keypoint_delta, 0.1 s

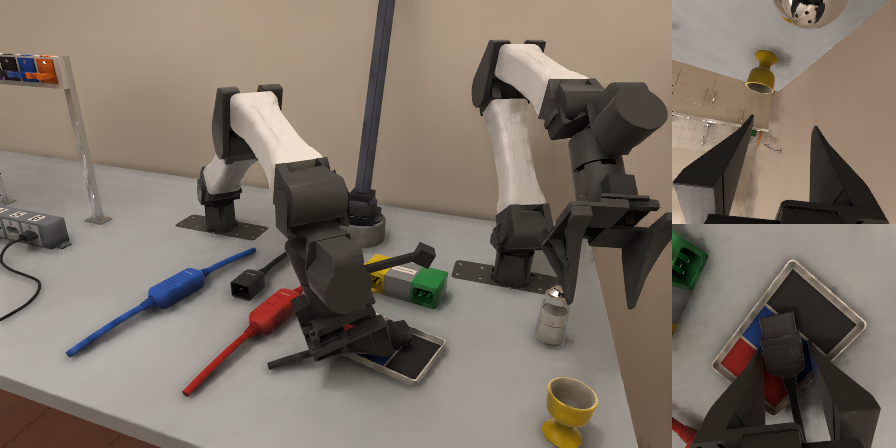R 65 424 547, 30 95 13, 28 4 -96, 52. L 313 313 480, -10 63 -77, 99 1 -11, 66. Camera 445, 0 42 91, 100 0 0

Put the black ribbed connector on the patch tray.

R499493501500499501500500501 L500500500
